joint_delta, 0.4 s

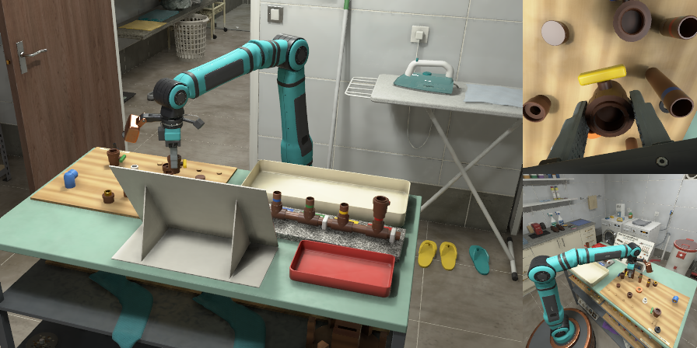R joints -5 4 93 0 83 40, 697 50 984, 0 -1 -100, 58 81 0, 43. Base. Camera 1664 1472 1811, -61 -65 -46, -73 68 2

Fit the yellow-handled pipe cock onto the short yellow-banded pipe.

R395472511504518475490 B500500500
